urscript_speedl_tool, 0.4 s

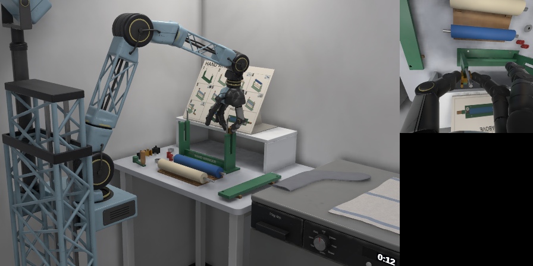R 124 557 2142, -7 99 12, -71 -14 69, 18, tips 0 -22 176, 30 94 177, 0 19 178, -30 95 176. Camera 754, 0 26 96, 100 0 0

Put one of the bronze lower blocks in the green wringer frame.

speedl(in_tool([0.003, -0.009, 0.062, 0.01, -0.04, -0.01]), a=5)
rq_move(249)
set_thumb([0.000, 0.000, 0.000])
set_index([0.000, 0.000, 0.000])
set_middle([0.000, 0.000, 0.000])
set_ring([0.000, 0.000, 0.000])
